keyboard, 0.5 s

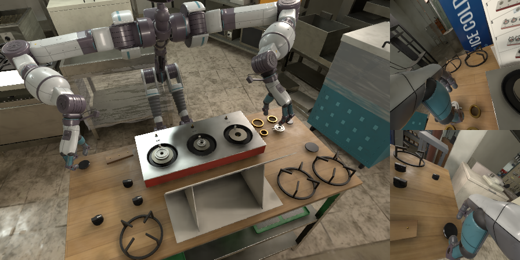R -518 781 614, 0 100 -1, -19 -1 -98, 32, tips 24 22 136, 24 94 137, 8 54 93. L 352 700 795, 0 100 1, -71 0 70, 63, tips 21 -17 154, 33 -100 154, 9 -100 155. Base. Camera 817, -2 70 71, 100 2 0

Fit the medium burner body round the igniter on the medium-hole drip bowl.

L> d48 f56 w19 e5
